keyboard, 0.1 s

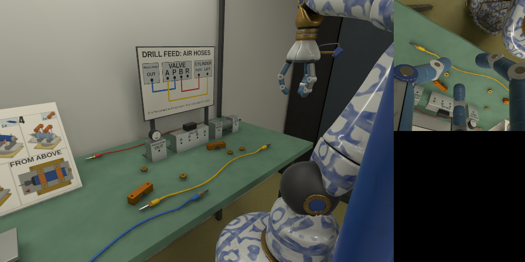R 323 129 679, 0 100 0, -77 0 -64, 41, tips 0 -21 147, 28 16 147, -28 16 147. Base. Camera 1277, 0 36 93, 100 1 0

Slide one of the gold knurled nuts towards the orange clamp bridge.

-
